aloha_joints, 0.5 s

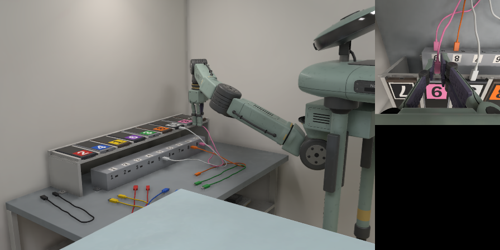R joints -25 115 91 60 -112 -101 -44, 835 -83 148, 1 0 -100, -12 99 0, 12. Torso joints 587. Base. Camera -376 1259 570, 67 -70 -23, -73 -69 -2
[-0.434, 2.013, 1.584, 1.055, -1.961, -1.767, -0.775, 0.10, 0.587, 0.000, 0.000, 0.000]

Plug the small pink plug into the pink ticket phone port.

[-0.391, 2.003, 1.600, 0.974, -1.944, -1.785, -0.743, 0.00, 0.587, 0.000, 0.000, 0.000]
